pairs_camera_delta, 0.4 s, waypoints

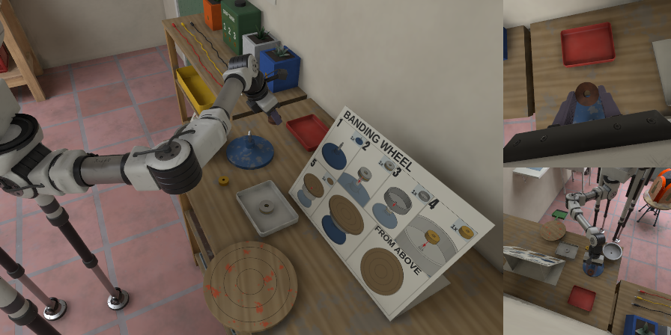R 70 -161 1068, 41 46 79, 51 60 -61, 41. Base. Camera 766, 0 -71 -71

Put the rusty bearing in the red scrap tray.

position x=+119 y=+0 z=+76 rotation rx=+0.4 ry=+1.0 rz=+0.4 grip=-10 | base forward=+0 left=+0 turn_left=+0.0
